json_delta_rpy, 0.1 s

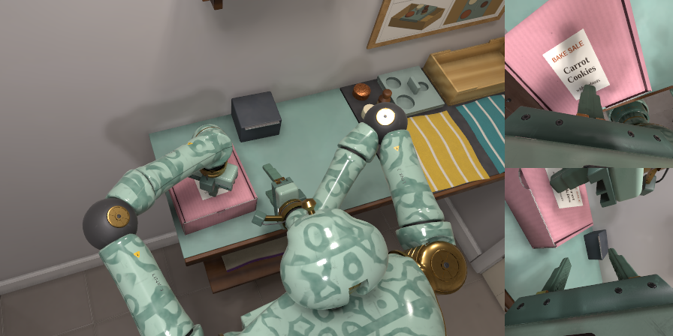R 475 -85 129, 91 -5 -42, 42 -3 91, 70. L 531 43 84, 0 0 -100, -70 -71 0, 0. Base. Camera 2 253 1145, 44 -27 -86, -44 -90 5

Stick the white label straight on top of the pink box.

{}
